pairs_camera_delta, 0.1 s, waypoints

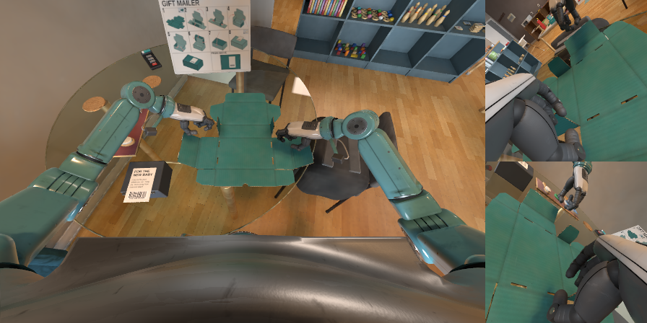R 158 -61 575, -18 36 91, -87 -49 2, 12, tips 18 28 107, 17 67 108, 6 43 74. L -152 -110 599, 10 42 90, -96 29 -3, 12, tips 18 -28 107, 17 -67 107, 6 -43 74. Base. Head 0 62. Camera 564, 0 -47 -88

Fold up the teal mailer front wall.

R: position x=-68 y=+66 z=-39 rotation rx=+6.1 ry=-1.0 rz=+16.9 grip=+1 thumb thumb_x=+0 thumb_y=-1 thumb_z=+0 index index_x=+0 index_y=+0 index_z=+0 middle middle_x=+0 middle_y=+1 middle_z=+0 | L: position x=+32 y=-32 z=+13 rotation rx=+1.2 ry=-0.2 rz=+4.3 grip=+1 thumb thumb_x=+0 thumb_y=+1 thumb_z=+0 index index_x=+0 index_y=+0 index_z=+0 middle middle_x=+0 middle_y=-1 middle_z=+0 | base forward=+0 left=+0 turn_left=+0.0 | head pan=-0.1 tilt=-0.3
